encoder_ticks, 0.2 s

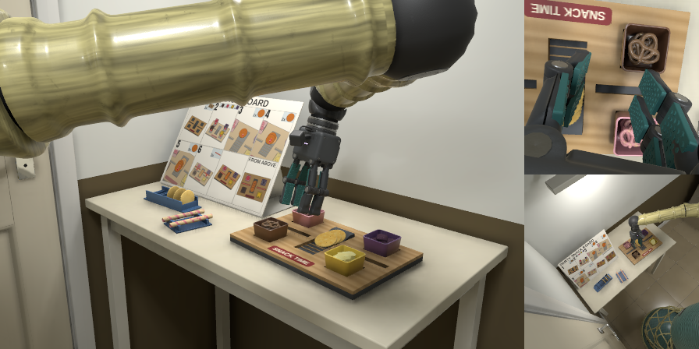R joints 104 44 66 94 -65 -83 -118, 740 -227 95, -29 10 -95, 32 95 0, 52. Torso joints 656. Base. Camera -22 -773 417, 73 63 -27, 65 -76 0
3229,2551,2796,3116,1311,1104,706,52,656,0,0,2048

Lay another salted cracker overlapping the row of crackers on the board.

3233,2513,2802,3142,1306,1165,885,52,657,0,0,2048
